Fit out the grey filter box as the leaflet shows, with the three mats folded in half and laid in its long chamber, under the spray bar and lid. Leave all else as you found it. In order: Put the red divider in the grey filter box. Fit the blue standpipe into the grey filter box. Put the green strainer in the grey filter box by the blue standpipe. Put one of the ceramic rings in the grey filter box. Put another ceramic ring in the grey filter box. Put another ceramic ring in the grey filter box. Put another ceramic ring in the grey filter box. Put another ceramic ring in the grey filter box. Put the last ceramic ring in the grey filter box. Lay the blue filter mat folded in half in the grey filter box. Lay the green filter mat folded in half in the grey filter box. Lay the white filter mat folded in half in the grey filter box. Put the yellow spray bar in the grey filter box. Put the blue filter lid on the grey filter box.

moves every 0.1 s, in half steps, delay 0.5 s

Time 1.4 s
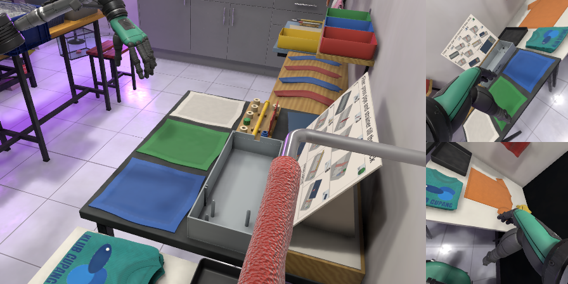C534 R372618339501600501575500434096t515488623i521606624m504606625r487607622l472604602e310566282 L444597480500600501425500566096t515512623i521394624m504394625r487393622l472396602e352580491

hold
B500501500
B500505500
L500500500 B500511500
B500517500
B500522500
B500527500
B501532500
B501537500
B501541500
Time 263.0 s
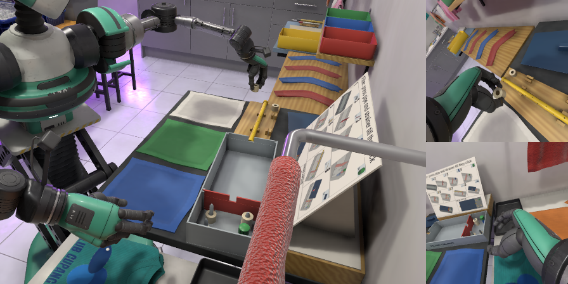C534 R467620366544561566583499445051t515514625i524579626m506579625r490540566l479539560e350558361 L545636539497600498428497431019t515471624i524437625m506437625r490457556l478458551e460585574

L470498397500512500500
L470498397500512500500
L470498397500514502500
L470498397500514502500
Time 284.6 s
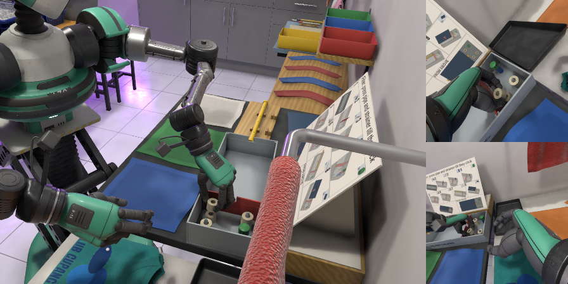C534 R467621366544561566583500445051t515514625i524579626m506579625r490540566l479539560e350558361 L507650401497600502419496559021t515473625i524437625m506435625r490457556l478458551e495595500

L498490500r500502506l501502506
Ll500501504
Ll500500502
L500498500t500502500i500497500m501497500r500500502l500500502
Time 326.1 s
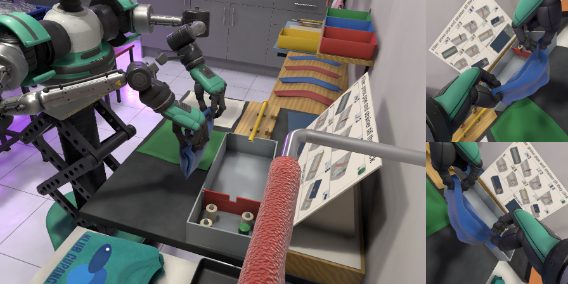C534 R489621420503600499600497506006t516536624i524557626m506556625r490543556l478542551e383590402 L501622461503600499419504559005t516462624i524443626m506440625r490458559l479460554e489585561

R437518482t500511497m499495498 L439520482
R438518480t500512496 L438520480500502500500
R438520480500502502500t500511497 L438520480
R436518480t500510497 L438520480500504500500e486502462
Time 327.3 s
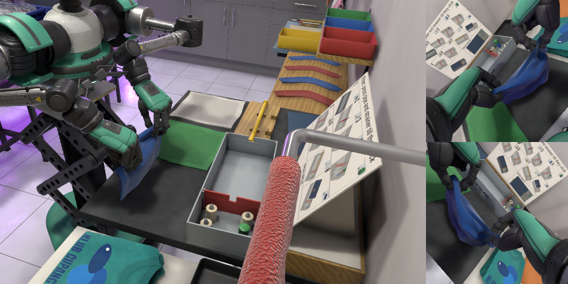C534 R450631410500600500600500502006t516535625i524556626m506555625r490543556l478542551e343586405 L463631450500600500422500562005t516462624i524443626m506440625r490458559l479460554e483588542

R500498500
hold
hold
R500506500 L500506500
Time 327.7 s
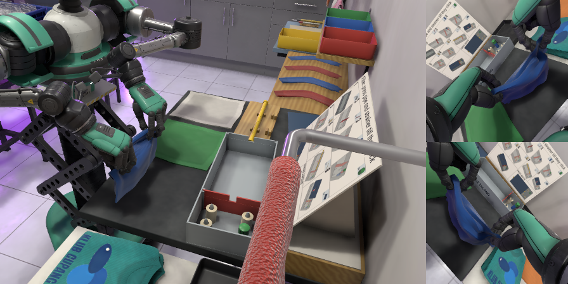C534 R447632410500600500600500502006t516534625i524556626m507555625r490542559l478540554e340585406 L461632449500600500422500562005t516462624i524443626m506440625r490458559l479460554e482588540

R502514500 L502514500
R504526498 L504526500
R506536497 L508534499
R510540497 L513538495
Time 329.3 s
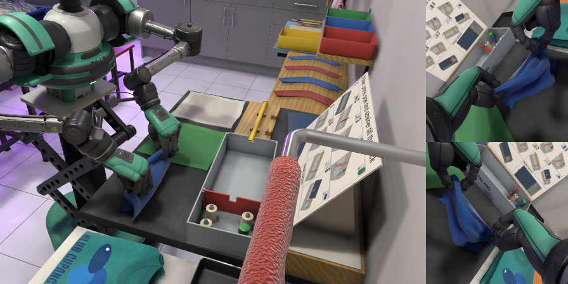C534 R458647406499600500600501502006t516534625i524556626m507555625r490542559l478540554e351591403 L472648446500600500422500562005t516462624i524443626m506441625r489458559l479460554e483594542

R535520489 L535520487
R535520487 L535520487
R537520488 L537520490i499504499e497502494
R531518491 L533518491
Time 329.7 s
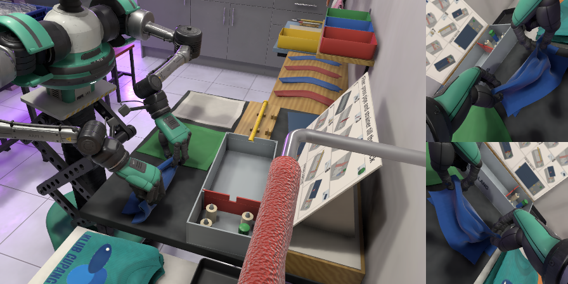C534 R465652403499600500600501502006t516534625i524556626m507555625r490542559l478540554e359593401 L479652443500600500422500562004t516462624i524443626m506441625r490458559l479460554e482597541

R523512494 L525512492m500503499
R513506495 L513506495
hold
hold
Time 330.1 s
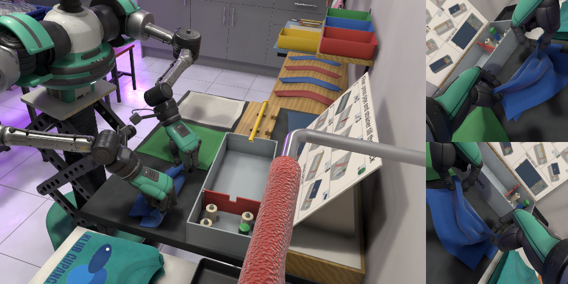C534 R473656401499600500600501502006t516534625i524556626m507555625r490542559l478540554e367596401 L486657441500600500422500562004t516461624i524443626m506440625r490458559l479460554e481599540

R500502500
Rt500504499i499500500m500501500r500499501l501500501 Lt500498499i500501499m500500499r500500501l500500501
Rt499495500i500508500m500509500r500500502l501499502 Lt499508500i500492500m500493500r500502503l500500503
R500500500t499487500i500516500m500517500r500497504l501498503 Lt499517500i500485500m500487500r500503504
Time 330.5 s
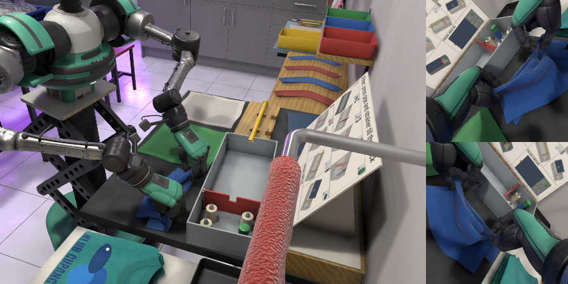C534 R478659399499600500600501502006t516534625i524556626m507555625r490542559l478540554e372598401 L492660439500600500422500562004t516462625i524443626m506441625r490458559l479460554e481600539

Rt499486500i500516499m500516500r500497504l500498503 Lt499518500i500485500m500487500r500502504l500500503
Ri500511499r500498503
Rr500500502l500500502 Lt500505500r500500502l500500502
Ri500501500 Lr500499502l501501502
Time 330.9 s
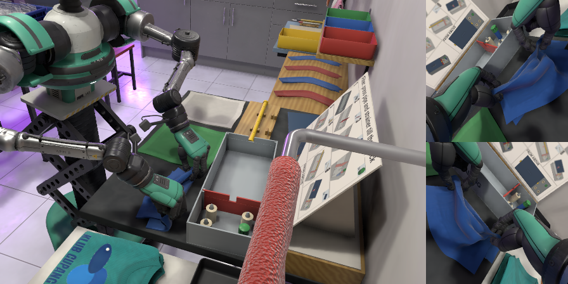C534 R478659399500600500600500502007t516534625i524556626m507555625r490542559l478540554e372598401 L492660439500600500422500562005t516462624i524443626m506441625r490458559l479460554e481600539

Rr500501501 Lm500497501
Rl500501501
Rr500501501
Lm500497500
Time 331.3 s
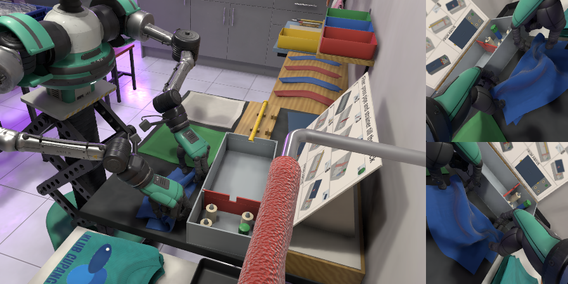C534 R478659399500600500600500502039t515520625i524574625m507573625r490539564l479538558e372598401 L491660439500600500422500562038t515480624i524427626m506428625r490461564l478460558e481600539

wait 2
R500488500 L502486500
R498476498 L502470500
R498460498 L500454502
R496452500 L496446502
R490450499500498500500 L484452500498502500500m500500499
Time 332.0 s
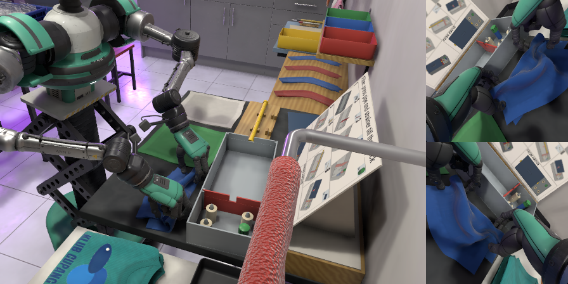C534 R478659399500600500600500502040t514519625i524574625m507574625r491540566l479539560e372598401 L491660439500600500422500562040t515481625i524426626m506426626r490460566l479461559e481600539

R482458496500496500500 L472464497498504498500m500502500
R473468493500494500500 L458484494496504496500
R462476494500492502500 L445496489495506493500e495494489
R454482493500492500500 L439508488495506493500
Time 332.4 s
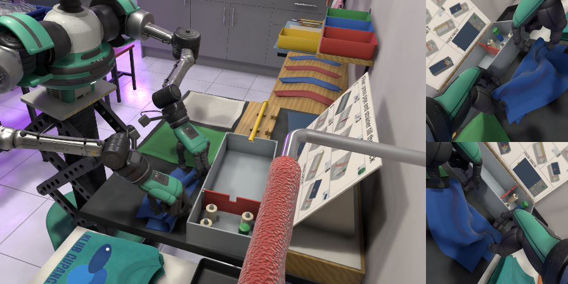C534 R478655399500600500600500502040t514519625i524574625m507574625r491540566l479539560e371597401 L492655439500600500422500562040t515481625i524426626m506424626r490460566l479461559e481598540

R448488493502490500500 L437510486495506493500
R444492492502490500500 L435512486493506493500
R446492493500490500500 L437512488493506491500
R456494494500492500500 L449510491495506493500
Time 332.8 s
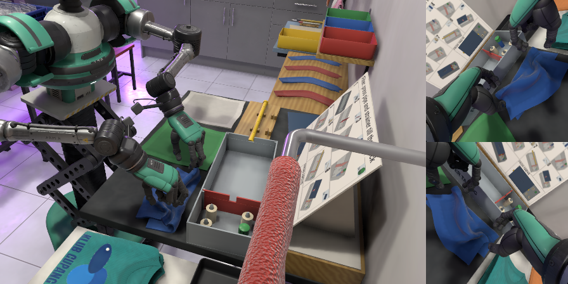C534 R475646398500600500600500504040t514519625i524574625m507574625r491540566l479539560e368595401 L487647439502600498423503564040t515481625i524426626m506425625r490460566l479461559e482595540

R468496497502492502500 L463506492496504496500
R484498498502496502500 L480504496
R494498499
hold
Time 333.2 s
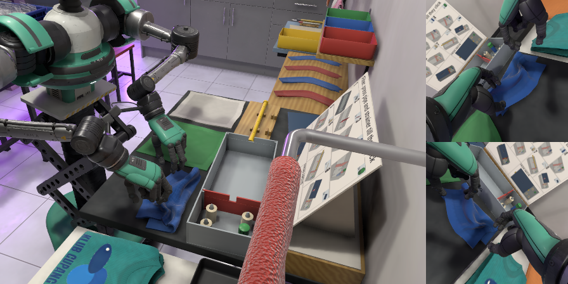C534 R463643397500600500599500512040t514519625i524574625m507574625r491540566l479539560e356591402 L472650435507599493427510567040t515481625i524426626m506426626r490460566l479461559e479597536

hold
L498504500502500502500
L498510498506500505500
L496516498509500509500e492520495
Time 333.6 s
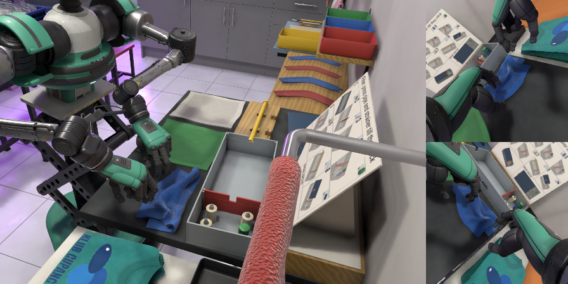C534 R457643396499600500599501516040t514519625i524574625m507574625r491540566l479539560e353591402 L466651434510599490428514568040t515481625i524426626m506426626r490460566l479461560e478597534

L494522499511500511500e490528495
L496526500511500513500
L496526500511500513500
L496524498511500511500
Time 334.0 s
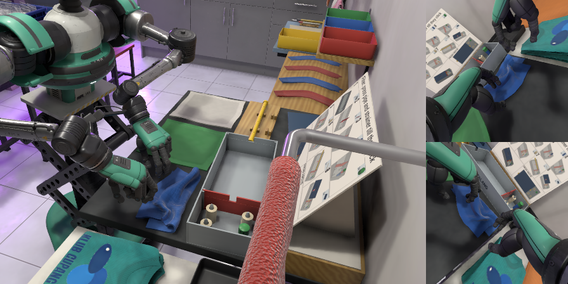C534 R457643396499600500599501516040t514519625i524574625m507574625r491540566l479539560e352590402 L466651434509599491428513568040t515481625i524426626m506426626r490460566l479461559e478598534

L494524497511500511500
L494520499509500509500
R500500500 L496514500507500507500
L498506500504500504500
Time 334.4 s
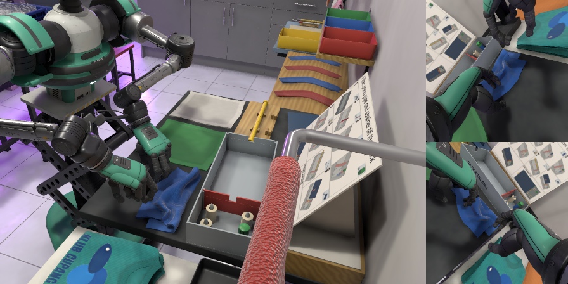C534 R457643396499600500599501516040t514519625i524574625m507574625r491540566l479539560e352590402 L465656434501600499428502569040t515481625i524426626m506426626r490460566l479461559e475603532

hold
L500500502
hold
hold
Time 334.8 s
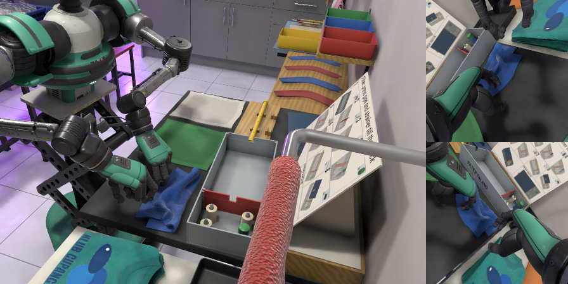C534 R457643396499600500599501516040t514519625i524574625m507574625r491540566l479539560e352590402 L464661434494600505428492569040t515481625i524426626m506426626r490460566l479461559e474604530

L500500500
L500502500
hold
L500504500m500500499
hold
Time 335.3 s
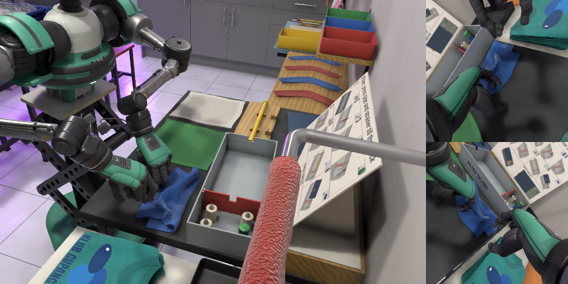C534 R457643396499600500599501516040t514519625i524574625m507574625r491540566l479539560e353591402 L463662434492599507428490569040t515481625i524426626m506426626r490460566l479461559e473604530

L500504502
hold
L500504500
L500502500m500500501
hold
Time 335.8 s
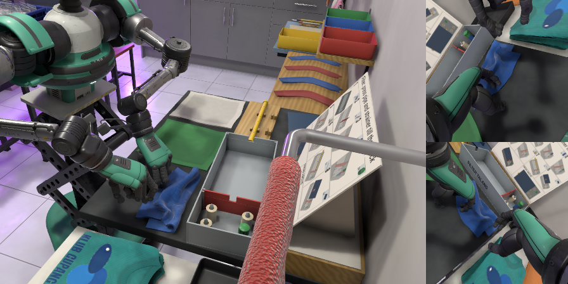C534 R457643396499600500599501516040t514519625i524574625m507574625r491540566l479539560e353591402 L463662434492599507428490569040t515481625i524426626m506426625r490460566l479461559e473605530

hold
Li499499500
L498502502
L487502505
L479502508m500500501
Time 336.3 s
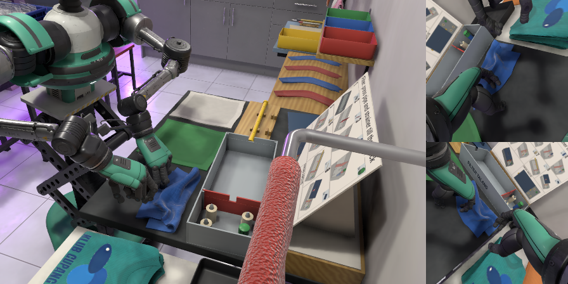C534 R457643396499600500599501516040t514519625i524574625m507574625r491540566l479539560e353590402 L463662434493599507428490569040t515481625i524426625m506426625r490460566l479461559e473605530

L471502509
L471502511
L469502511i501501500
L469502511i501502500
L467502509
L467502509m500503499
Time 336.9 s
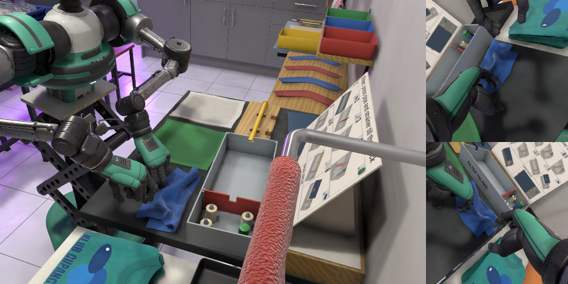C534 R457643396499600500599501516040t514519625i524574625m507574625r491540566l479539560e353591402 L461663434493599507428490569041t515481625i523425626m506425626r490460566l479461559e473605530

L467502511i500502499
L469502511
L469502511
L469500509i500501500
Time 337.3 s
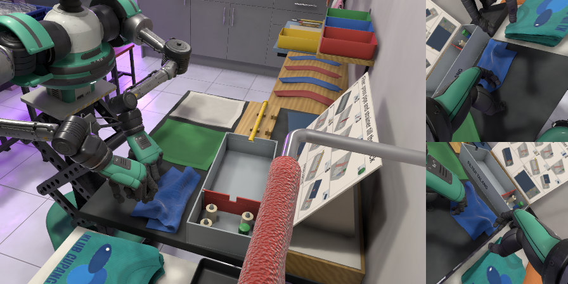C534 R458643396499600500599501516040t514519625i524574625m507574625r491540566l479539560e353591402 L456663436493600507428490569041t515481625i524425626m506424626r490460566l479461559e473606530

L469500509
L471502509
L481502506
hold
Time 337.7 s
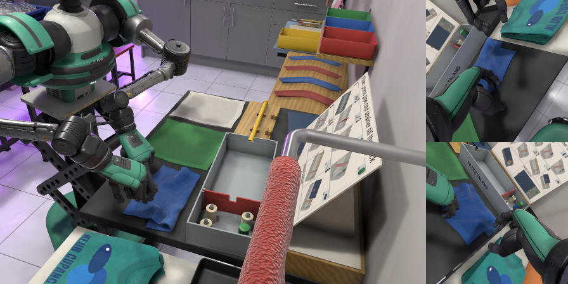C534 R457643396499600500599501516040t514519625i524574625m507574625r491540566l479539560e353591402 L449663439493600507428490569040t515481625i524426625m506426625r490460566l479461559e472607530

hold
hold
L494502503i500501501
L485502509
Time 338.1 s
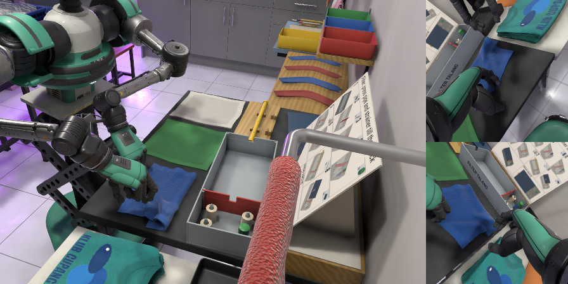C534 R457643396499600500599501516040t514519625i524574625m507574625r491540566l479539560e353591402 L444663440493600507428490569040t515481625i524426625m506426625r490460566l479461559e471608529

L477502514
L472502515i499504500
L477504512i499505499
L487504507m500499500
Li500506499
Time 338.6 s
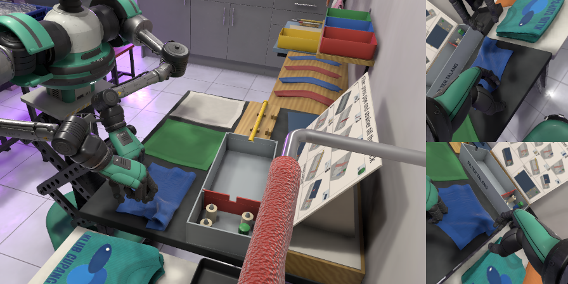C534 R458643396499600500599501516040t514519625i524574625m507574625r491540566l479539560e353590402 L443663441493600507428490569041t515481625i524424626m506426625r490460566l479461559e471608529

Li500506499
L498502502i500506499
Li500506499
Li500506499
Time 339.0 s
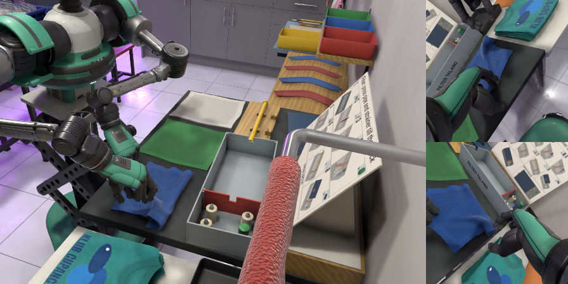C534 R457643396499600500599501516040t514519625i524574625m507574625r491540566l479539560e353591402 L439663443493600506428490569041t515481625i523423626m506427625r490460566l479461559e471609529

hold
Li500498501
R500502502t501496500i500504500m500504500 L502496500t500503500i500492501m500496500
R495508508t501493500i500508500m500508500 L502484500t500507500i500489501m500491500e498508502
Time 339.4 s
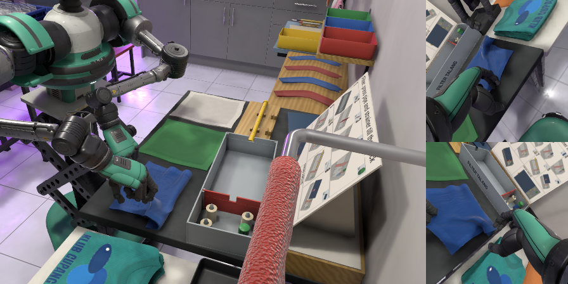C534 R457643396499600500599501516040t514519625i524574625m507574625r491540566l479539560e353591402 L438663443493600507428490569040t515481625i523425625m506426625r490460566l479461559e471609529

R490516515500502500500t500493500 L510472501i500491500m500490500e499512506
R485522525500504500500 L523466506498500498500m500496500e509504515
R481526530i500501500 L541472512496500496500
R479528534500504500500 L555482517494500495500
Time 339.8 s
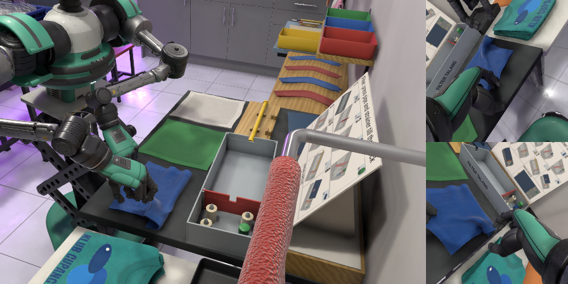C534 R457643396499600500599501516040t515519625i524574625m507574625r491540566l479539560e353591402 L438663443492599507428490569039t515481625i523429625m506426625r490460566l479461559e471609529

R477528534 L562492522494500495500m500501500
R477526534500504500500 L566494525495500493500
R477522532 L564494522495500493500
R481518526500502500500 L553496517496500496500
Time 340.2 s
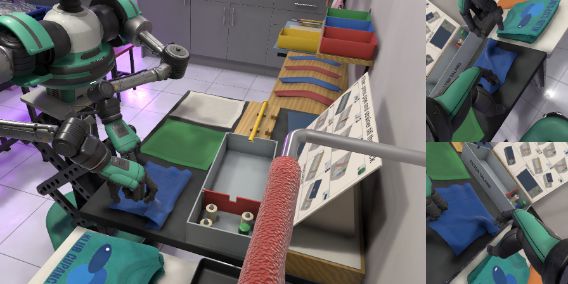C534 R455646400499600500599501514055t515512625i524582625m507582625r491540566l479539560e351590403 L441658444493600506428491569055t515488625i523418625m506417625r490460566l479461559e471610530

R488512519 L535498512498500496500
R493508509 L518500506
hold
hold
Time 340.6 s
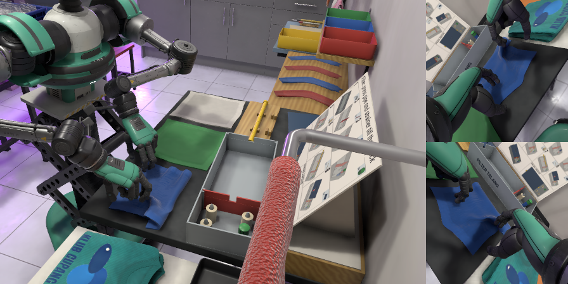C534 R450653407499600500599501512056t515512625i524582625m507582625r491540566l479539560e345589404 L456656449498600502428497569055t515488625i523418625m506418625r490460566l479461559e479609541

hold
R502502502500504500500 L502502502500496500500
R502508502500508500500 L504508502500494500500
R502514502500512500500 L508516505500490500500
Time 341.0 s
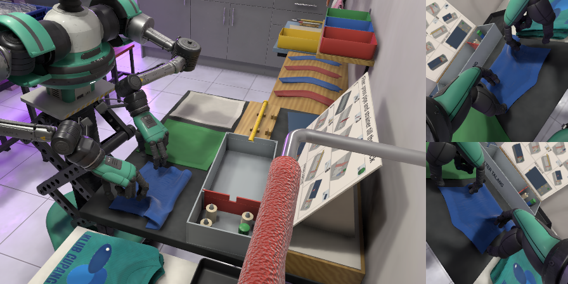C534 R449654410499600500599501511056t515512625i524582625m507582625r491540566l479539560e344589405 L461656450499600501428499569055t515488625i523418625m506418625r490460566l479461559e480609544

R502518502500514500500 L510520505500486500500e498504498
R502520504500516500500 L509520507500482500500
R502518504500516500500 L510520505500484500500
R502514504500514500500 L508518505500488500500
R502510502500510500500 L506512505500490500500
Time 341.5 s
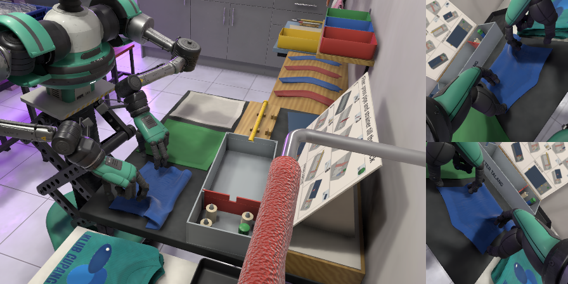C534 R449656410499600500600501508056t515512625i524582625m507582625r491540566l479539560e344589405 L461657450500600501426499567055t515488625i523418625m506418625r490460566l479461559e480610544

R502506502 L504506502
hold
L500500500
hold
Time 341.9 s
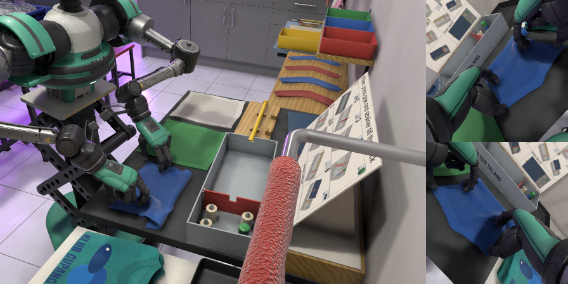C534 R449659410499600500600501498056t515512625i524582625m507582625r491540566l479539560e345590404 L463660451499600501419499559055t515488625i523418625m506418625r490460566l479461560e480611544

hold
hold
L500500500
R500502500 L500502500
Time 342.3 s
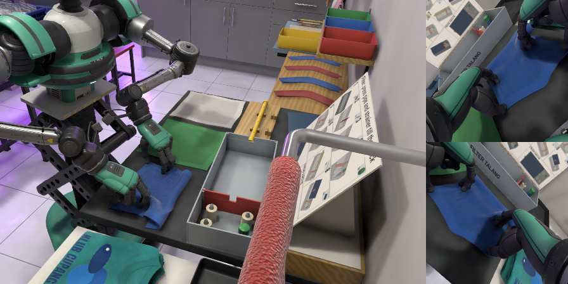C534 R450661411499600500600501493056t515512625i524582625m507582625r491540566l479539560e345590404 L464662452499600501417499556055t515488625i523418625m506418625r490460566l479461560e479612543

R500504500 L500504500
R498506500 L500506500
R498504500 L500506500
R500504500 L498506500
R500504500 L498506502
R500506500
Lt501500500i501500500m500500501
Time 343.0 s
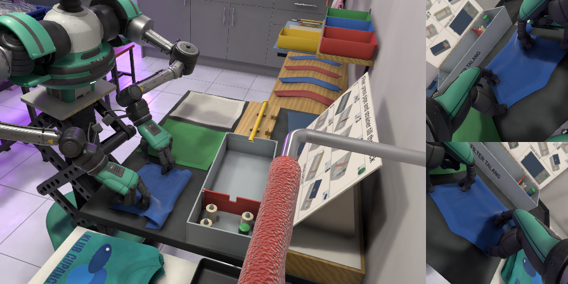C534 R450661411499600500600501494056t515512625i524582625m507582625r491540566l479539560e345590404 L464663452499600501417499556055t515488625i523418625m506418625r490460566l479461560e479612543

hold
R500504500
Rm499500501 Li500501500
Rt501501500 L500506500t501501500
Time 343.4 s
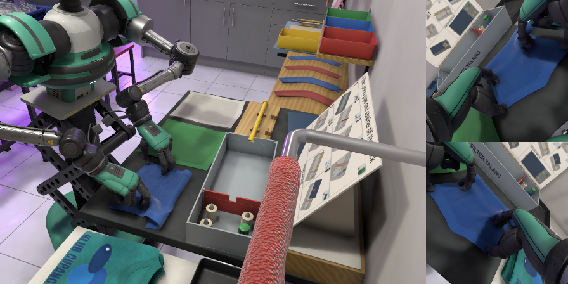C534 R450662411499600500600501494056t515511625i524582625m507582625r491540566l479539560e346590404 L464663452500600501417499556055t515488625i523418625m506418625r490460566l479461559e479612543

Ri500500501
hold
L498506500500500500500
R498506500500500500500 L498506502498500498500
R498504500 L498504502498500498500
Rm500501500
Ri500501499 L500506500
Rt501501499
hold
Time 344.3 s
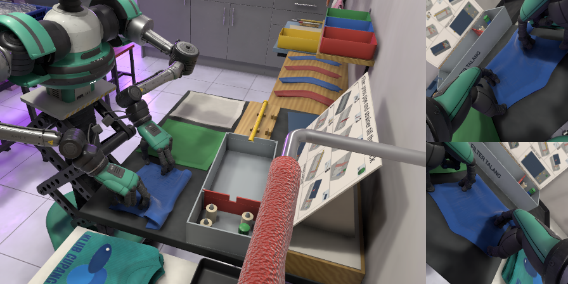C534 R450662411500600500600500494055t515511625i524581626m506581625r491540566l479539560e345590404 L464663452501600500417501556055t515488624i524418625m506418625r490460566l479461559e479612544

hold
Rt500506500i500495500m500495500 Lt501495500i500505500m500505500
R500504500t500506501
Ri500495500 Lt500495500i500505500m500505500
Rt500504500i500495500m500495500 Li500505500m500506500
R498506500t500504500i500495500m500495500 Li500505500
Rt500504500m500495500 Lt501500500i500505500m500506500
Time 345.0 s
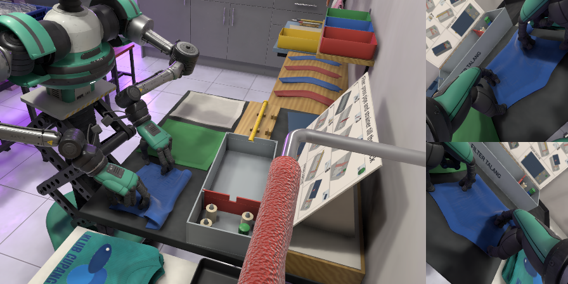C534 R450662411500600500600500494055t515512624i524582625m506582625r491540566l479539560e345590404 L464663452501600499417502556055t515488624i524419625m506418625r490460566l479461559e479612544

Rt500504500i500495500m500495500 Li500506500m500506500
R498504500t500505500m500499500 Li500506500m500506499
Ri500495500 Li500506500m500502499
Rt500505500i500495500 Li500506500
